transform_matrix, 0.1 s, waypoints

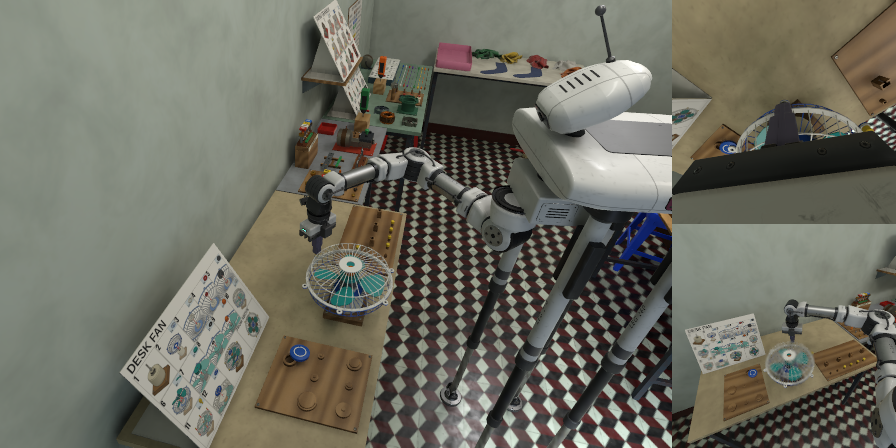R 768 -62 150, 1 1 -100, -67 -74 -1, 0. Base. Camera 732 970 1044, -1 -79 -61, -100 -2 5
matrix: 0.744 -0.668 0.012 0.768 -0.668 -0.744 0.008 -0.062 0.004 -0.014 -1.000 0.150; gripper: 0.000
base: 0.000 0.000 0.000

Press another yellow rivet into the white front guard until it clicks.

matrix: 0.743 -0.669 0.004 0.768 -0.669 -0.743 0.003 -0.062 0.001 -0.005 -1.000 0.140
base: -0.001 0.000 0.000
